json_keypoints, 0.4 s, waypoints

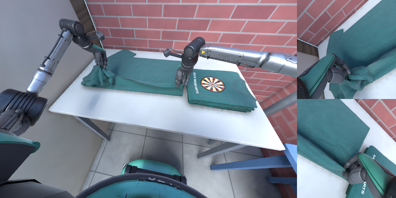R 561 -72 864, -42 1 -91, 91 -1 -42, 0, tips 17 42 123, 22 58 126, 2 57 125, -12 52 122, -28 53 109. L 590 373 925, -24 0 -97, -97 1 24, 0, tips 14 -58 117, 21 -48 122, 3 -61 126, -12 -52 122, -28 -54 109. Base. Head 10 45. Camera 140 14 1272, 59 12 -80, 17 -98 -2
{"right": {"points": [610.9, -72.8, 972.8, 551.6, -71.5, 868.0, 569.8, -71.8, 859.7], "thumb": [17.1, 42.3, 122.8], "index": [22.1, 57.6, 125.5], "middle": [2.5, 56.7, 124.7], "ring": [-12.5, 51.6, 121.9], "little": [-27.6, 52.9, 109.2]}, "left": {"points": [619.1, 373.0, 1041.0, 580.3, 372.6, 926.9, 599.7, 372.5, 922.1], "thumb": [14.1, -58.1, 116.5], "index": [21.3, -47.9, 121.7], "middle": [3.5, -60.7, 126.1], "ring": [-12.5, -52.0, 121.8], "little": [-27.7, -53.9, 109.4]}, "base": [0.0, 0.0, 0.000], "head": [0.175, 0.784]}

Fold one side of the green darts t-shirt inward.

{"right": {"points": [628.0, -73.6, 957.6, 558.8, -72.2, 859.0, 576.1, -72.5, 848.9], "thumb": [21.7, 80.8, 98.5], "index": [19.1, 32.4, 113.4], "middle": [4.3, 44.6, 118.9], "ring": [-12.5, 52.3, 121.8], "little": [-27.5, 52.8, 109.2]}, "left": {"points": [658.8, 372.6, 1007.9, 615.2, 372.2, 895.7, 634.4, 372.0, 890.0], "thumb": [20.7, -77.7, 102.0], "index": [19.6, -35.2, 114.8], "middle": [5.1, -44.9, 118.5], "ring": [-12.5, -51.9, 121.7], "little": [-27.6, -53.8, 109.4]}, "base": [0.1, 0.0, 0.000]}
